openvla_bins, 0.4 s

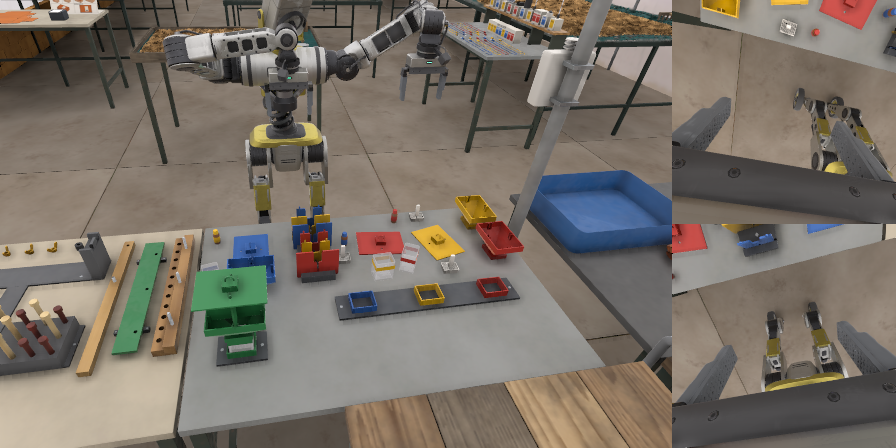R -141 -345 1217, -3 79 61, -98 9 -15, 110. L 266 -403 1254, -3 79 61, -98 8 -15, 110. Base. Camera 1651, 3 -79 -61

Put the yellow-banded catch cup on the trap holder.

128 128 128 128 128 128 255 128 128 128 128 128 128 255 158 131 168
